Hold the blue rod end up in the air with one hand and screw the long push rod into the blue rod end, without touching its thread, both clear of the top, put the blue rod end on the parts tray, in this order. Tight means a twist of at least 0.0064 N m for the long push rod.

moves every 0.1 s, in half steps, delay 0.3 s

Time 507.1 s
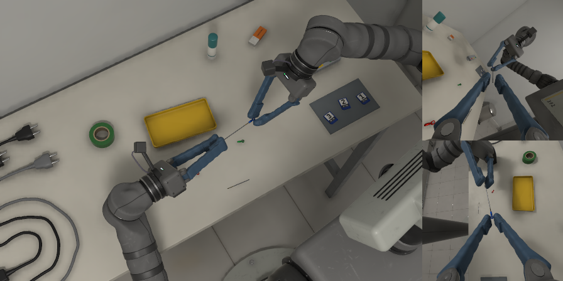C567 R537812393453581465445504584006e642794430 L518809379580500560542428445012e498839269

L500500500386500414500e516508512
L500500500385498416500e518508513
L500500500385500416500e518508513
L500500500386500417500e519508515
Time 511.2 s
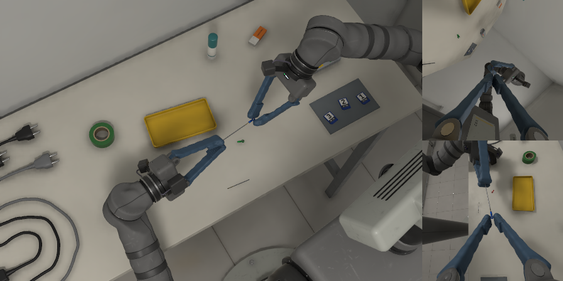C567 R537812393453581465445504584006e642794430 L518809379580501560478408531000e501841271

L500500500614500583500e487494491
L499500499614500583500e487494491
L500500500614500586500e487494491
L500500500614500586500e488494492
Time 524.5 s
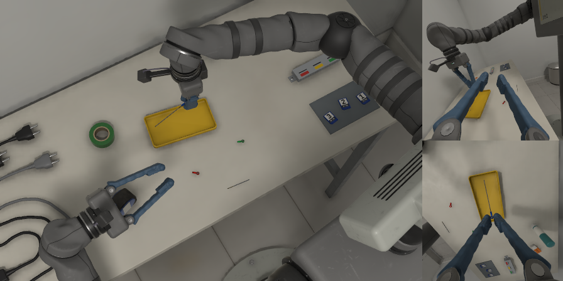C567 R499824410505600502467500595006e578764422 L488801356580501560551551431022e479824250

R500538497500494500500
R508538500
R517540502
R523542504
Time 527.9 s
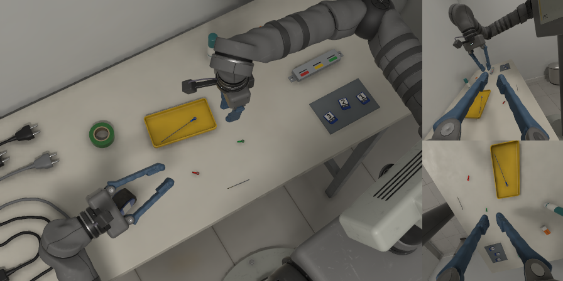C567 R523812399504600502464500593019e595761432 L488801356580501560551551431022e479824250

R500500500
hold
hold
hold
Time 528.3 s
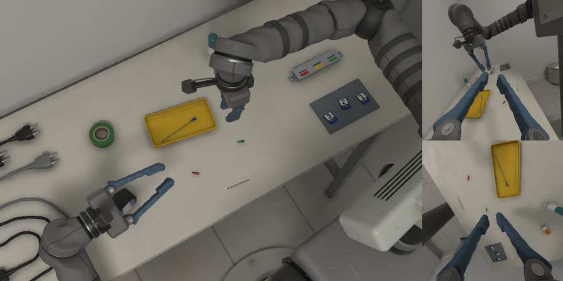C567 R523812399505600502464500593019e595760432 L488801356580501560551551431022e479824250

hold
hold
hold
hold
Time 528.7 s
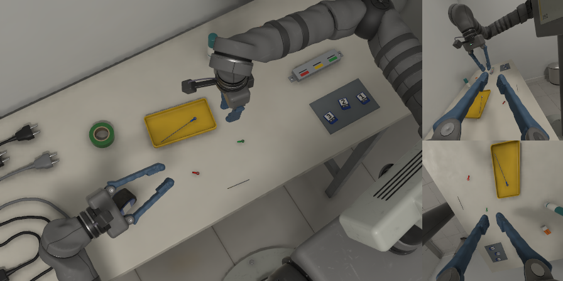C567 R523812399505600502464500593019e595760432 L488801356580501560551551431022e479824250

done
